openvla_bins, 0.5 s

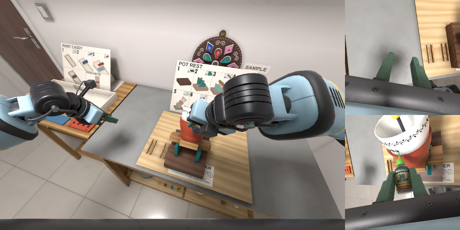R 77 35 412, -23 28 93, 92 37 12, 29. L -249 13 523, 32 27 91, 81 43 -41, 34. Base. Head 0 47. Camera 1345, 0 -68 -73

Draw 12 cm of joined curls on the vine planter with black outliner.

133 127 126 128 128 128 61 128 128 128 128 128 128 78 128 128 128 128 128
